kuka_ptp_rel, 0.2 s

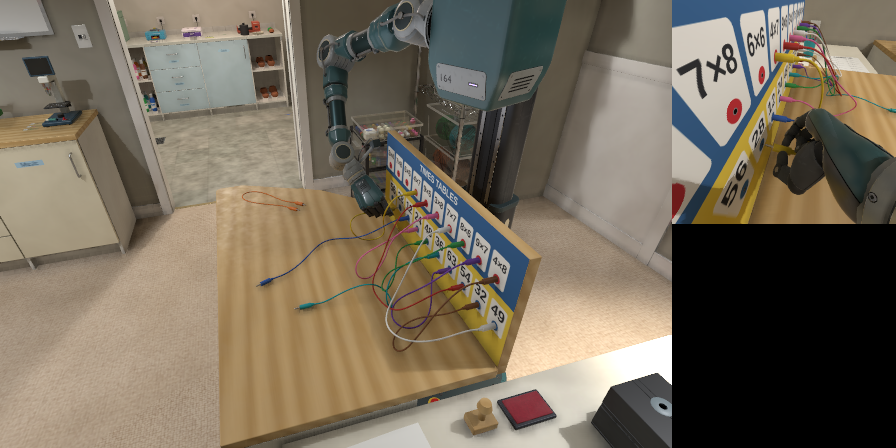R joints 16 74 -84 112 118 -31 -66, 128 -165 73, -52 22 -82, 37 93 1, 1, tips 18 34 106, 19 56 108, 6 45 64, -10 43 56, -22 42 51. Torso joints 858. Base. Camera 771 601 689, -43 -72 -55, -85 53 -4

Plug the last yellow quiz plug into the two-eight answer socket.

PTP_REL {A1 -0.35, A2 0.15, A3 -0.24, A4 0.50, A5 -0.41, A6 0.61, A7 0.13}
GRIP(0.0)
